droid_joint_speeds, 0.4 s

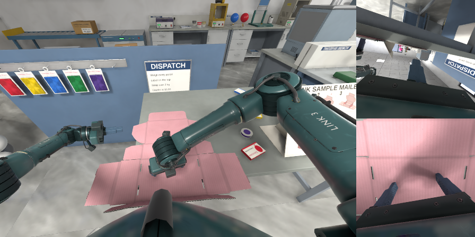R joints 90 11 -116 111 -116 69 -83, 370 2 819, 25 1 -97, 20 -98 4, 100. L joints 56 36 -78 34 -12 73 -115, 591 229 837, 27 -95 -19, 96 27 0, 0. Torso joints 382. Base. Head -6 42. Camera 112 -9 1316, 74 -8 -67, -11 -99 0

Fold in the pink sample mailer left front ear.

[0.04, 0.12, 0.11, 0.09, 0.27, 0.05, 0.03, 0.09, 0.00, 0.00, 0.00, 0.01, 0.00, 0.00, 0.00, 1.00, 0.000, 0.000, 0.000, 0.000, 0.00, 0.00]
